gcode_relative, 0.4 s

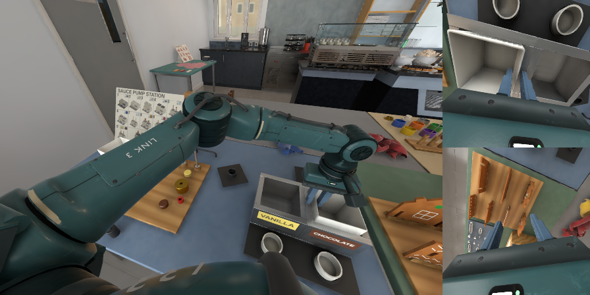R 454 -515 383, 0 0 -100, 84 55 0, 59. L 424 -161 125, 0 -3 -100, 4 100 -3, 17. Base. Camera 111 26 518, 74 24 -63, 30 -95 0

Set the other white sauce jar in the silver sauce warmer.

T2 G91 G1 X0.6 Y37.7 Z40.5 A0.1 B0.0 C-0.5 S17.4
